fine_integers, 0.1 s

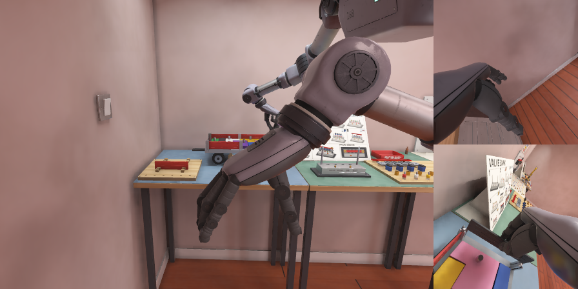R 138 -736 166, -7 0 -100, -100 0 7, 0, tips 15 38 124, 21 53 125, 5 53 125, -12 43 55, -28 40 50. L 340 300 222, -1 9 -100, -100 4 2, 96, tips 15 12 123, 26 -105 124, 5 -106 125, -16 -106 122, -40 -102 103. Base. Camera 371 614 415, 5 -97 -24, -100 -5 0
13765,-73577,16642,21870,-21929,-776,0,1534,3825,12380,2089,5257,12522,500,5339,12512,-1182,4327,5537,-2782,4049,5046,33977,30049,22205,-21342,22289,1159,9600,1502,1199,12308,2592,-10543,12444,500,-10619,12530,-1612,-10634,12168,-3972,-10202,10319,0,0,0

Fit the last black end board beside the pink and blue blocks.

13684,-73614,16354,21795,-21929,-792,0,1704,4820,12065,1996,4626,12305,500,5007,12363,-1171,4331,5530,-2761,4056,5040,34001,30083,22222,-21340,22286,1163,9600,1500,1194,12310,2592,-10540,12445,500,-10616,12531,-1612,-10633,12168,-3972,-10201,10319,1,-5,0
